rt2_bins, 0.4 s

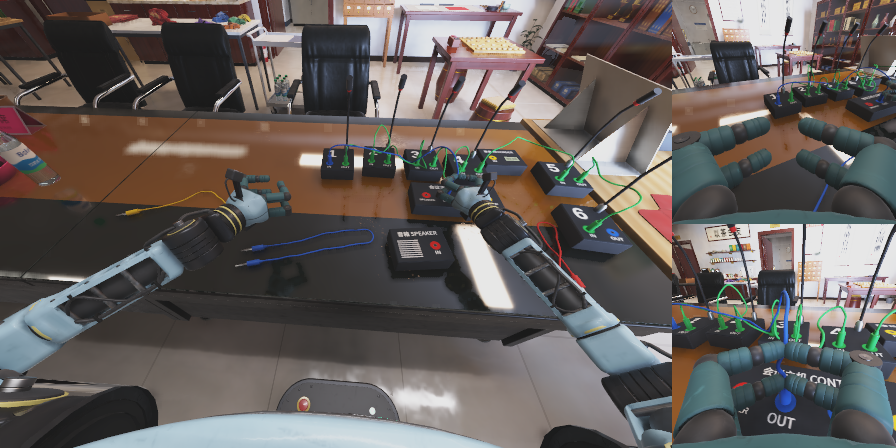R 663 -290 99, 97 23 -10, 23 -97 -2, 0, tips 19 -5 109, 19 7 108, -19 7 108, -19 -7 108. L 524 169 165, 90 -40 -17, -40 -91 -1, 23, tips 19 20 109, 19 -20 109, -19 -20 109, -19 20 109. Base. Head 4 50. Camera 126 6 510, 64 4 -77, 7 -100 0

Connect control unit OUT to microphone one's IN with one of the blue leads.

0 128 128 126 128 128 128 255 128 127 130 128 130 130 128 130 130 128 126 130 128 128 128 128 128 128 202 128 128 128 128 128 128 128 128 128 128 128 128 128 128 128 128 128
